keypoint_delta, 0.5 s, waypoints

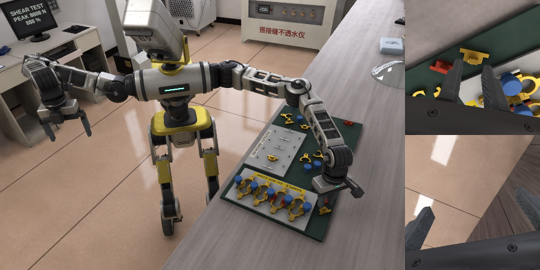R -492 584 766, 0 100 0, 99 0 12, 110. L 343 819 616, 0 100 1, -95 0 -31, 26. Base. Camera 881, -5 63 78, 100 8 0

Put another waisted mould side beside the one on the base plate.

R500500500 L500525499502500499502500499 B500500500
